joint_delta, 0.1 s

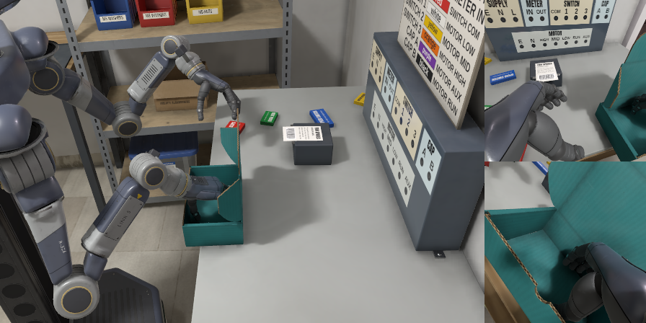R joints 64 24 -75 124 16 -83 15, 452 -167 831, 14 2 -99, 98 16 14, 70, tips 15 4 124, 21 89 125, 4 89 126, -12 90 122, -28 92 108. L joints 18 44 -19 96 51 -94 24, 530 79 953, -15 -59 -79, -97 24 0, 80, tips 15 1 124, 21 -94 125, 3 -94 125, -13 -95 121, -27 -96 107. Torso joints 485. Base. Camera 340 -991 1614, 18 77 -61, 96 -26 -4

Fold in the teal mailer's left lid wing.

R420500518489398465614499t500500500i500500500m500500500r500500500l500500500 L500538469496447480489500t500500500i500500500m500500500r500500500l500500500 B500500500
